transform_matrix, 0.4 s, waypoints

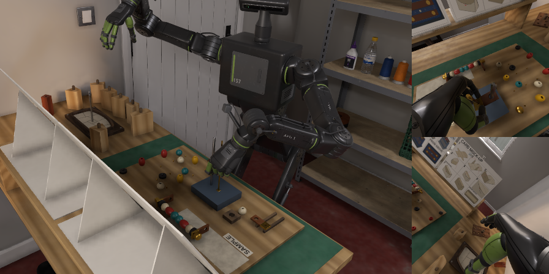R 417 -365 402, 0 0 -100, 100 0 0, 96, tips 15 -12 123, 21 106 124, 4 106 125, -13 107 122, -28 104 102. L 499 158 119, -38 -30 -87, -92 25 31, 9, tips 18 -30 107, 18 -62 108, 7 -45 63, -10 -43 56, -22 -42 51. Base. Camera 1345 712 817, -70 -51 -50, -61 79 5
right matrix: 0.000 1.000 -0.002 0.417 1.000 0.000 0.000 -0.365 0.000 -0.002 -1.000 0.402; gripper: 0.096; thumb: 0.015 -0.012 0.123; index: 0.021 0.106 0.124; middle: 0.004 0.106 0.125; ring: -0.013 0.107 0.122; little: -0.028 0.104 0.102
left matrix: -0.126 -0.917 -0.378 0.499 -0.919 0.252 -0.304 0.158 0.374 0.309 -0.874 0.119; gripper: 0.009; thumb: 0.018 -0.030 0.107; index: 0.018 -0.062 0.108; middle: 0.007 -0.045 0.063; ring: -0.010 -0.043 0.056; little: -0.022 -0.042 0.051
base: 0.000 0.000 0.000

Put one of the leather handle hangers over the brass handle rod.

left matrix: -0.126 -0.918 -0.377 0.500 -0.919 0.251 -0.305 0.158 0.375 0.308 -0.875 0.089; gripper: 0.000; thumb: 0.018 -0.037 0.103; index: 0.019 -0.055 0.105; ring: -0.011 -0.044 0.056
